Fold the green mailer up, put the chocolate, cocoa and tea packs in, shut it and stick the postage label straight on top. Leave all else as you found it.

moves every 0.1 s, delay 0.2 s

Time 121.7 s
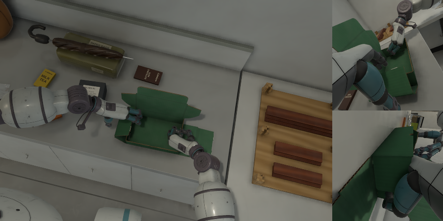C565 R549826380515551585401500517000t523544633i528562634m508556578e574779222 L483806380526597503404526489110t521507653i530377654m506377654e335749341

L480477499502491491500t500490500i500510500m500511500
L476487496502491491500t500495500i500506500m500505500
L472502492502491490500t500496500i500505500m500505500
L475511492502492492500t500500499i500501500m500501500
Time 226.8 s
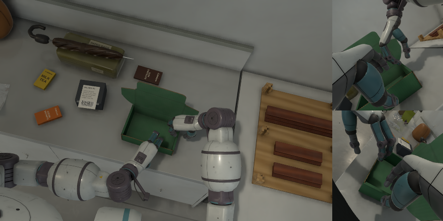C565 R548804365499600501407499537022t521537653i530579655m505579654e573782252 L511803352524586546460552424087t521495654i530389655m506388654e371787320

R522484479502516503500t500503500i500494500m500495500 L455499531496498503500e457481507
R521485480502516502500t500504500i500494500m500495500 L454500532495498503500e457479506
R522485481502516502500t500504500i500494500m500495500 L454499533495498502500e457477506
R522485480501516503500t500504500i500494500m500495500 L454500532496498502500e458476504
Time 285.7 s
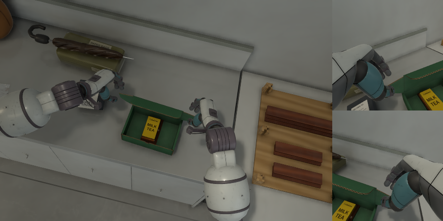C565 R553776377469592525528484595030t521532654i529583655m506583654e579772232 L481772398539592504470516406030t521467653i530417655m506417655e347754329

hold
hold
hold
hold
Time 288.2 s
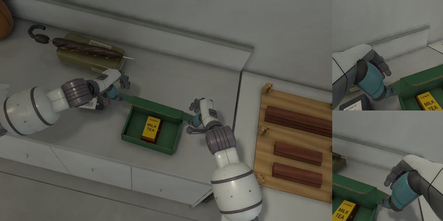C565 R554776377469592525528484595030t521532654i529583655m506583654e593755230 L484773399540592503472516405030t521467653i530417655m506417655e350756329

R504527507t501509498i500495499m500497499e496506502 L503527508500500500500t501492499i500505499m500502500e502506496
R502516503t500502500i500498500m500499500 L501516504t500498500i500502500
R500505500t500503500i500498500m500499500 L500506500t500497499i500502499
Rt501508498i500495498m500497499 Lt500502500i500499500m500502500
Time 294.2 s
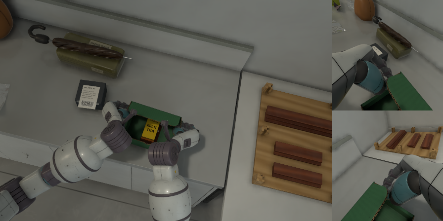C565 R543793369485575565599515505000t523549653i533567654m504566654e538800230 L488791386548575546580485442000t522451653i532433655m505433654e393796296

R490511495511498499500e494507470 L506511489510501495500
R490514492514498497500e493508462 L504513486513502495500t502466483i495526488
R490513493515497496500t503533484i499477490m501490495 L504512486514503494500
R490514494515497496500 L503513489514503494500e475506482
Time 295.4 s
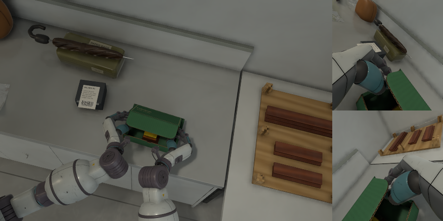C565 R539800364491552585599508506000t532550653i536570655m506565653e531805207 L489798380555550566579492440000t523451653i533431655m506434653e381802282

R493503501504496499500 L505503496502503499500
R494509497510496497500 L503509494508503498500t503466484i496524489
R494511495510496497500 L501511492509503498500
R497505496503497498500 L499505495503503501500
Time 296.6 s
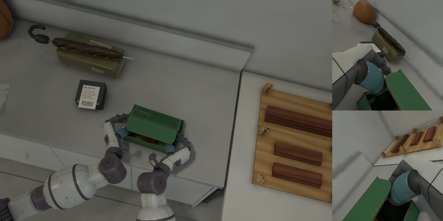C565 R538803362491546588600503509002t526548653i524573654m506568653e529805202 L489800378556547568578497438003t523453653i532429655m506432653e379802280

Rt497489500i502511500m500511501 Lt499510500i498489499m500489501
Rt496492501i505509500 Li498492500m500493501
Ri505506500m500505501 Lt499504500i499497500
Rt498498500i504499500m500503500 Li500501500
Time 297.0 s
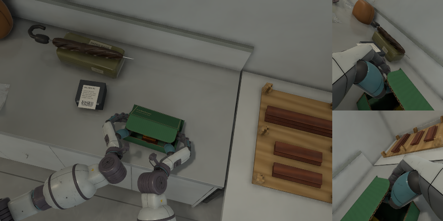C565 R538803363490546588600503509021t524539653i526582654m506578654e529805202 L489800378556547568578498437021t522462653i531420654m506422654e379802280

R498500494498499500500t499496500i501499500m500505500 L498500494499501501500t500504500i500499500m500496500
R494500482495498499500i500498501m500505500e510496485 L493500482497502503500t500503500e490501496
R492498474492497498500i500499500m500502500e517493482 L490498474495503506500e486500496
R495497476489495497500t500499500i500498500m500499500 L490496477493505509500e488498502
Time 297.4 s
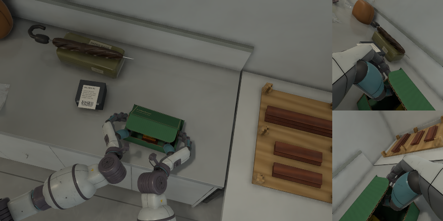C565 R538803361490548587599503510029t522534653i530585654m506584654e531804199 L488800377556548567577498437027t522466653i530418654m506418654e377802279

R500495482486493496500 L490495486491507511500
R506496487484493496500 L488496494490507513500
R510494490484493497500 L486493499490507513500
R513493491484493497500 L484492501489507512500
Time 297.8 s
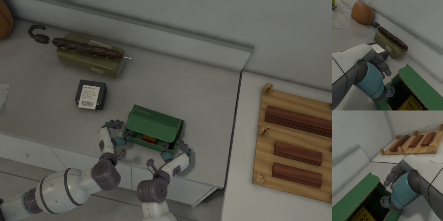C565 R536802351487563577598499518030t521533653i530583655m506584655e542800196 L484800368554563557572500431030t521467653i530417654m506416654e372801281

R515492492484492496500 L483492502489507512500e491488522
R515491493484492496500 L483492503490507512500
R516492493484493496500e534481517 L483492504490507513500
R515494493484494496500e531481517 L484493504489507513500
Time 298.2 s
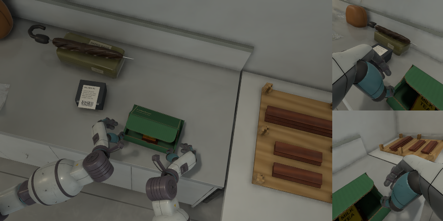C565 R542799347484579560596498528030t521533653i530583655m506584655e556793201 L477797367546579541565501424030t521467653i530417654m506416654e368796289

R512487494487492495500t500497500i500503500m500502500 L487494508492509511500t500504500i500496500m500497500
R504474496494490491500t500493500i500507500m500506500 L492495516497514508500t500507500i500493500m500493500
R497467495499488488500t500490500i500510500m500509500 L494499522501517505500t500510500i500491500m500491500
R494463496501488488500t500489500i500511500m500511500 L495499525502518503500
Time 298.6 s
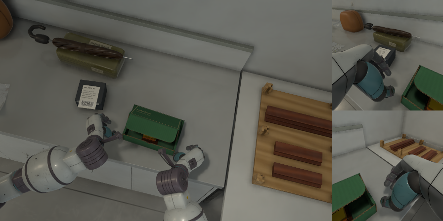C565 R548795343485590542592497538033t521531653i530585655m506585655e568786207 L470795369536590525555501416034t521469653i530415654m505415654e364791297

R493463498502488488500t500489500i500511500m500511500e523480503 L497499526503518503500e473479517
R491465500502488488500t500491500i500508500m500509500 L498499526503518503500
R486469503502487488500 L498500526502518503500
R478476507502487488500 L499500525502519502500
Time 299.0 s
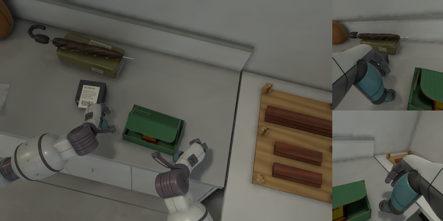C565 R546780342495590542582479554059t521519653i530598655m506598655e577778209 L468795379535592518531507405050t521477653i530407654m505407654e353782304

R470484511502488488500 L500500525503519502500
R467492514502488488500e499501520 L501500526503518502500
R465498515502487488500e498502518 L504501526503518502500
R467500515503487488500e496502516 L507502525503518503500
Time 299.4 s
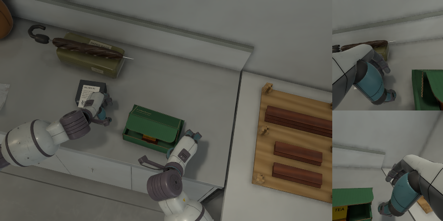C565 R536770345504589545566464566066t521515653i530601655m506601655e578777216 L468795389534593511504511401050t521477653i530407654m505407654e347774311

R467500515503488488500e494503517 L510502523502518503500
R466500515503488488500e494503518 L511501522502518502500
R465501516502487488500e494503518 L512502522503519502500
R466502516502487488500e495502518 L513504521503519503500
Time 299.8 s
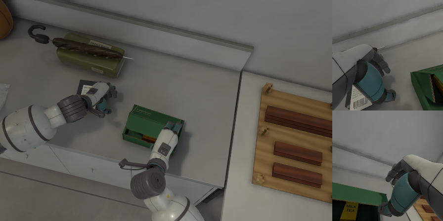C565 R521770352512586550545450574066t521515653i530601655m506602655e575778224 L471796399531595505477513404050t521477653i530407654m505407654e346766319

R473501513502490491500e496501514 L515503521503518503500
R487501506501495496500 L516504520502518502500
R497501501500498499500 L517503520502518502500
L517503518503518503500
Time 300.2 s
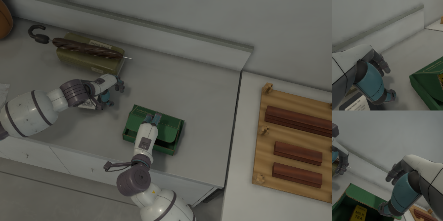C565 R508770357517582555524443578066t521515653i530601655m506602655e573779230 L476797408526596501451514414050t521477653i530407654m505407654e350758327

R501500500 L518504516503518503500
L520504514503518503500
L522504511502518503500
L524504505502518503500e529488515
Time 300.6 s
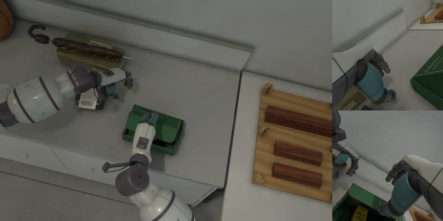C565 R509770357517582555523443579066t521515653i530601655m506602655e573778230 L483799415521598498429514431050t521477653i530407654m505407654e359752335

L525504501503518503500
L524503497503518504500
L524504493503518504500
L523503492503517503500
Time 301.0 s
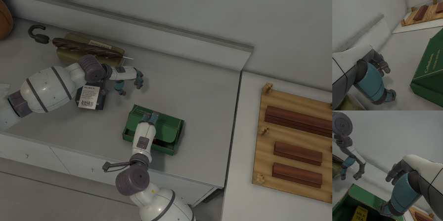C565 R509770357517582555523443579066t521515653i530601655m506602655e573778230 L493801417515599496412512453050t521477653i530407654m505407654e372748341

L523504491502517503500
L523503491502518504500
L523502491503518504500
L523503491503518504500
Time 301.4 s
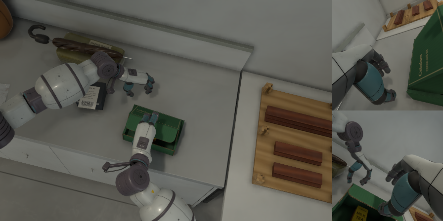C565 R509770357517582555523443579066t521515653i530601655m506602655e573778230 L502802414509600497403508478050t521477653i530407654m505407654e385747344

L523504490502518504500
L523503490502518504500
L518503492502515504500
L510501496
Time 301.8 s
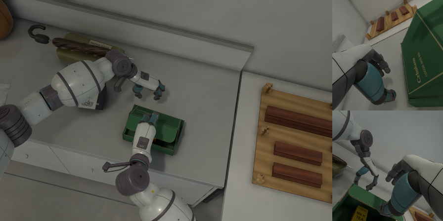C565 R509770357517582555523443579066t521515653i530601655m506602655e573778230 L512804410503600499400503505050t521477653i530407654m505407654e400744345

hold
hold
hold
hold
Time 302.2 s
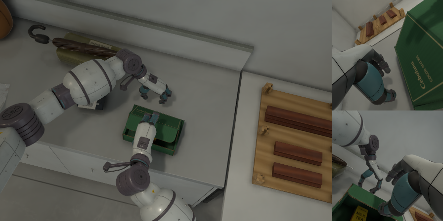C565 R509770357517582555523443579066t521515653i530601655m506602655e573778230 L516804409500600500401500515050t521477653i530407654m505407654e405743346

hold
R501499499
L499500500
L499500500
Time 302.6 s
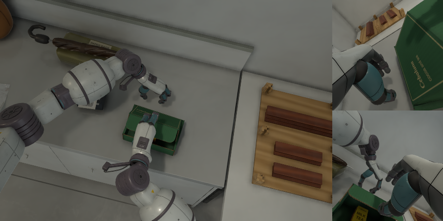C565 R509770357517582555523443579066t521515653i530601655m506602655e573778230 L516804409500600500401500515050t521477653i530407654m505407654e405743346

hold
hold
Li500499500
Lt500503501i499495501m500504499
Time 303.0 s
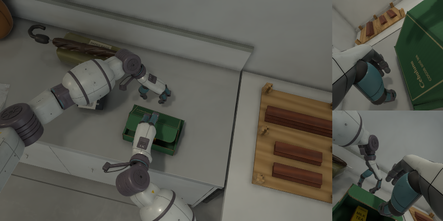C565 R509770357517582555523443579066t521515653i530601655m506602655e573778230 L515804409500600500401500515050t521477653i530407654m505407654e404743346

Lt500513502i497484502m501520487
Lt500526501i494476501m502536464
Lt500530498i493471497m502531450
Lt500523497i494479497m502517456
Lm501504480
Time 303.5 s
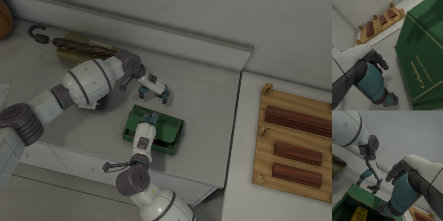C565 R509770357517582555523443579066t521515653i530601655m506602655e573778230 L515804409500600500401500515069t521501654i524382655m507442619e404743346

Lm501502492
Li500499500m500500495
hold
hold
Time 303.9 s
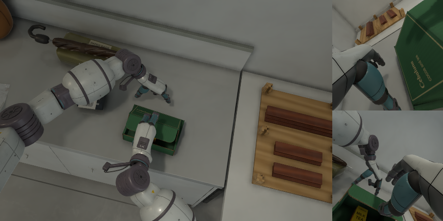C565 R509770357517582555523443579066t521515653i530601655m506602655e573778230 L515804409500600500401500515085t521513652i521371652m509446596e404743346

hold
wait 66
R503506505 L505509494500503500500t500495501i500508502
R505512510500501500500 L511518488500505500500t500491501i500511502e510504497
R507515512 L514523484500505500500t500489501i500513501e513507495
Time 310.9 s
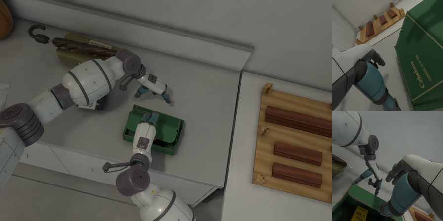C565 R509770358517582555523443579066t521515653i530601655m506602655e573778230 L516805408500600500401500516083t521512652i522372653m508446593e405743345

R507513512 L514520486500505500500t500489500i500511500e514507494
R504507507 L513520486500506500500t500489500i500510500
R501505502 L512521485500505500500t500489500i500510500
R500507502 L508512491501503500500t500489500i500511500
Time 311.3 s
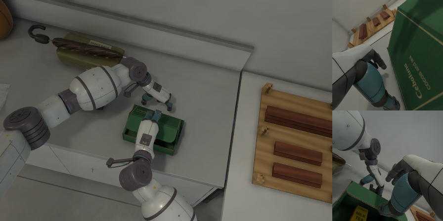C565 R511776362517582554524443578066t521515653i530601655m506602655e573779230 L522815402500600500403500524061t521498653i522388654m508446593e412746343

R501513504 L503503497t500489500i500511500
R501518504 Lt500489500i500511500
R501520503500501500500e497504494 Lt500490500i500505500
R501520504e497503495 Lt500497500i500505500
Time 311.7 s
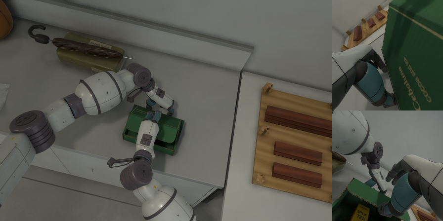C565 R512781363517582554524443579067t521514653i530601655m506602655e572780228 L524818400500600501404500527041t521485653i522402655m508446593e414747342

R502519506t501501500e497503496 Lt501494499i501509499m500500499
R503518508e497504498 Lt501483497i502521496m500500496
R504518509e497504499 Lt500501500i499500500m500500501
R504516512e497503501 Lt500503501i499493501m500500502
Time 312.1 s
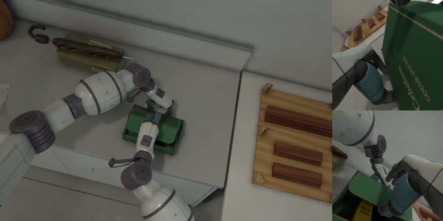C565 R512789365518582554525443578066t521515653i530601655m506602655e570781227 L524818400500600500404500527025t522475652i523414653m508446591e414747342

R505513514500500500500t501502500i500498500m500498500e498501504
R504512511495500502500t500503500m500499500
R503511507490500504500t501510499i500494499m500497499
R502509506487500505500t501516498i500490499m500495499
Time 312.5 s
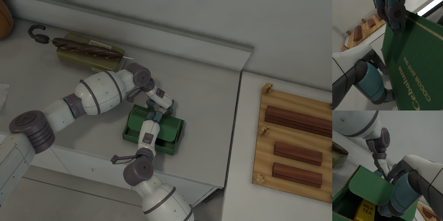C565 R514795370517584551525446580064t521515653i530600655m506600655e569782230 L524818400500600500404500527031t521478653i522407654m508446593e414748342

R502510505487500505500m500495499
R501508504490500503500t500508500i500494500m500496500
R500507502494500502500t500501500i500497500 Lt500499500
R500507501
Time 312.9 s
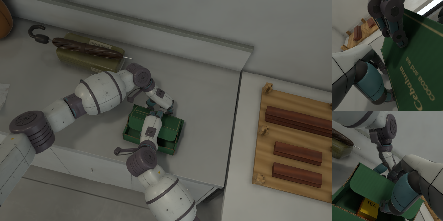C565 R514798371512592537528461588050t522524652i530594654m506595654e569780236 L524818400500600500404500527031t521478653i522407654m508446593e414747342

R501507500500500500500t500502500
R500507499503500499500t500505500i500497500m500499500
R499507497505500498500e501502490
R499510497
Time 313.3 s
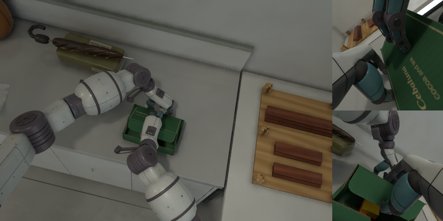C565 R514800371511592537528462588052t521522653i530593654m506594654e569781235 L524818400500600500404500527030t521477653i522407654m508446593e414747342

R500512499499500500500 Lt501500500
R500513500495500502500
R500512499494500502500
R500512498495500502500t501506499
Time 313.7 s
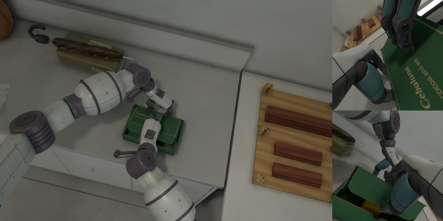C565 R514804370512592537528461588051t521522653i530592654m506594654e569781234 L524818400500600500404500527030t521477653i522407654m508446593e414747342

R499512497496500501500i500499500
R500509498
R500506500
hold
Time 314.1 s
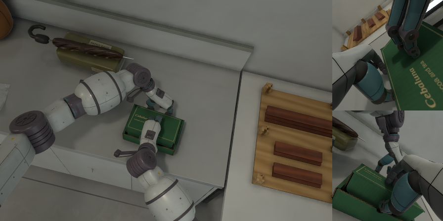C565 R513807368510594533529466589052t521522653i530592654m506595654e569781234 L524818400500600500404500527030t521477653i522407654m508446593e414747342

hold
R500503500494500502500t500505499 Lt502500500
R500503499489500504500t500502500i500499500m500499500
R500502500487500505500t500499500i500499500m500499500
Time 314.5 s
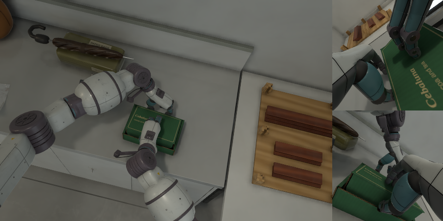C565 R513808368510595531529468590052t521521653i530592654m506596654e569781234 L524818400500600500404500527031t521477653i522407654m508446593e414747342

R500503499487500504500i500500499m500500499
R500504498487500504500t500499500i500501500m500501500e503493516
R499507496487500504500i500501500
R499508496488500504500t500497500i500502500m500503500
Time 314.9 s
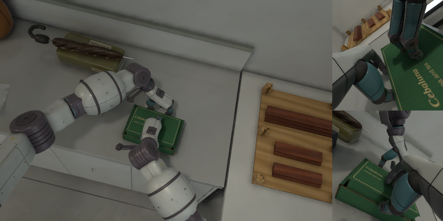C565 R513809367504599513530486594055t521520653i530595654m506597653e569779241 L524818400500600500404500527030t522477653i522407654m508446593e414747342

R499509497489500504500t500496500i500502500m500504500 Lt500500501
R499507499491500504500i500502500m500503500
R499506499493500502500m500500501
R500505499496499501500i500499500m500499500 Lt500500499
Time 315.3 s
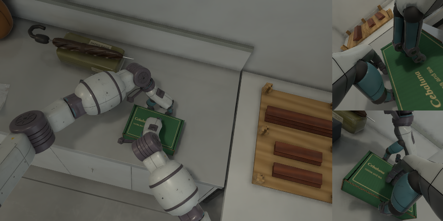C565 R512811365499600499531502595062t521517653i530599654m506600654e568778245 L524818400500600501404500527031t522478654i522407654m508446593e414747342

R500504499 L501499501
R500495499m500498500 L502488504t500500499
R501483500t500502500i500498501 L503476507
R508469505499498500500t500505500i500496501m500496501 L503469509500500500500
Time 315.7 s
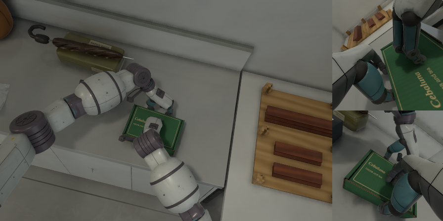C565 R512811365498600496530504595063t521516653i530599654m505599654e568777246 L524816400500600500404500527031t522477653i522407654m508446593e414747342

R515466508500495500500t500505500i500495500m500496500e515481510 L501468508t500499500i500501500
R518476507500489500500t500505500i500495500m500495500 L495466503500499500500t499495500i500504500
R519487505500484500500t500504500i500495500m500495500 L487463500500497499500t500492500i501508500e470490510
R519493504500482501500t500504500i500495500m500495500 L480470498502491496500t500494500i501506500e453498507
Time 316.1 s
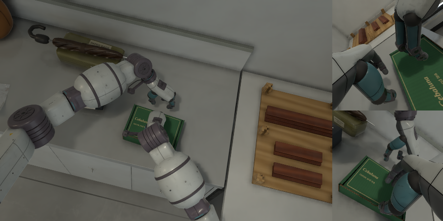C565 R517799367499600496522504598053t521521653i530594654m506595654e574771249 L524802403500600501404500526029t522476653i522408654m508446593e412742345

R518496504500482501500t500504500i500495500m500495500 L475482496503486494500t501493499i501507499m500500498
R518498503500482501500t500504500i500495500m500495500 L471494493503484493500t500501500i499500500m500500499
R519498504501482501500t500504500i500495500m500495500 L471495494503484492500t500499501i500502501m500500501
R520498504501481501500t500504500i500495500m500495500 L472497494504484492500t499499501i500502501m500500501
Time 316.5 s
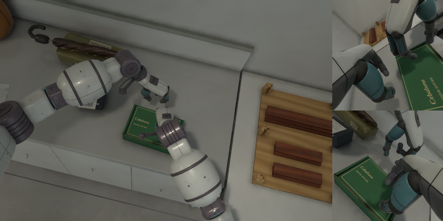C565 R525797369500600495495505600042t521525653i530588655m506588654e581763246 L515793402506600506401506509018t522469652i523416654m508446592e390743346

R521499503501481501500t500504500i500495500m500495500 L472498494504484492500t499496500
R521499503501482501500t500504500i500495500m500495500 L472499494504484492500t500488497i501512497m500500498
R520499503501482501500t500504500i500495500m500495500 L472498494504484492500t500498500i500501500m500499500
R519499503500482501500t500504500i500495500m500495500 L472499493504484493500m500500501
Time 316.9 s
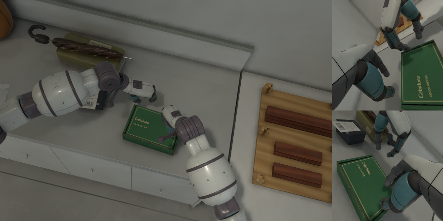C565 R534796371500600497469503595032t522530653i530582655m506582654e587757245 L503791399515598515402517486012t521465653i523419654m508446592e368749340

R520499504500482500500t500504500i500495500m500495500 L472499494504484493500m500500501
R520499504500482500500t500505500i500495500m500495500 L472499494504484493500e465517476
R520499503500482501500t500505500i500495500m500495500 L472500494504484492500
R520498503501482501500t500505500i500495500m500495500 L472500494504483493500
